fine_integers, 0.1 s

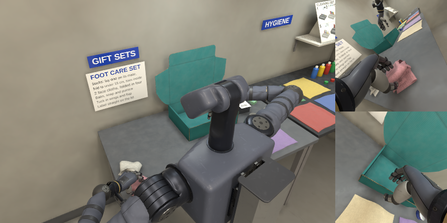R 484 -398 987, 0 0 -100, 98 -22 0, 46, tips 15 16 124, 21 78 126, 4 78 125, -13 78 122, -27 80 109. L 396 134 858, 11 -39 -91, -24 88 -41, 44, tips 15 -17 124, 21 -76 125, 4 -76 125, -13 -76 122, -28 -79 110. Base. Camera -282 430 1809, 66 -48 -58, -61 -79 -3
48366,-39830,98687,-24511,-19644,60,4631,1480,1645,12426,2096,7775,12551,387,7778,12516,-1251,7777,12182,-2749,7983,10943,39598,13443,85786,-4053,29874,-6374,4374,1467,-1739,12406,2092,-7617,12536,406,-7610,12538,-1275,-7648,12198,-2759,-7872,10954,0,0,0

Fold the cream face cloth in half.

48371,-39848,98676,-24510,-19643,59,4642,1490,1646,12427,2089,7729,12553,391,7730,12523,-1249,7794,12184,-2743,8002,10941,39444,13702,86363,-4193,29927,-6079,4406,1479,-1711,12407,2088,-7626,12533,410,-7619,12535,-1271,-7657,12194,-2754,-7893,10953,-2,1,3
